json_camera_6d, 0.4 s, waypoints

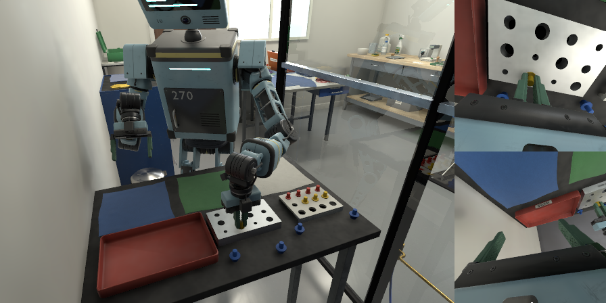R -335 15 936, 13 96 -25, 98 -9 16, 110. L 43 227 841, 2 89 46, 94 -18 31, 12. Base. Camera 629, -2 -89 -45
{"right": {"position": [-0.335, 0.015, 0.936], "rotation": [-0.127, 0.267, 0.955, 0.984, -0.088, 0.156], "gripper": 0.110}, "left": {"position": [0.043, 0.227, 0.841], "rotation": [-0.354, -0.425, 0.833, 0.935, -0.175, 0.308], "gripper": 0.012}, "base": [0.000, 0.000, 0.000]}

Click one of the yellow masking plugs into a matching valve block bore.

{"right": {"position": [-0.335, 0.015, 0.934], "rotation": [-0.125, 0.274, 0.953, 0.984, -0.089, 0.155], "gripper": 0.110}, "left": {"position": [0.043, 0.238, 0.847], "rotation": [-0.356, -0.424, 0.833, 0.934, -0.177, 0.309], "gripper": 0.009}, "base": [0.000, 0.000, 0.000]}
